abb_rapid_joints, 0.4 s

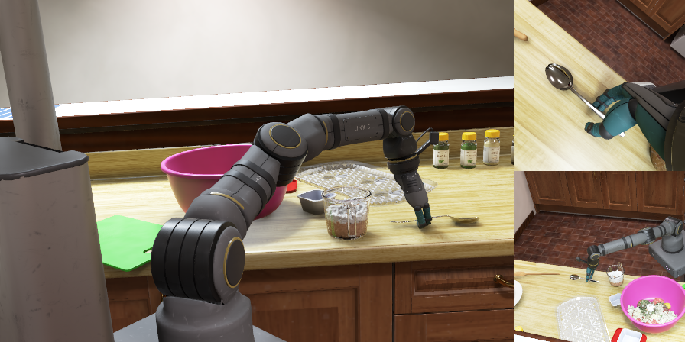R joints -24 67 -59 43 44 80 129, 657 7 21, 54 24 -80, -55 -62 -56, 27, tips 13 20 104, 21 60 106, 7 58 104. Torso joints 523. Camera -325 -519 414, 67 70 -25, 71 -70 -6
MoveAbsJ [-24.2,67.1,-59.5,43.5,43.6,79.9,128.5], vmax, fine, tool0;
g_MoveTo 26.5;
Set_thumb [12.8,19.6,103.9];
Set_index [21.1,59.6,105.8];
Set_middle [7.4,57.8,104.0];
Set_torso [522.9];

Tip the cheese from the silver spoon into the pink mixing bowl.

MoveAbsJ [-24.6,67.3,-60.7,44.7,45.0,79.4,127.6], vmax, fine, tool0;
g_MoveTo 35.4;
Set_thumb [12.2,19.9,103.8];
Set_index [19.9,60.9,105.8];
Set_middle [7.4,74.8,108.0];
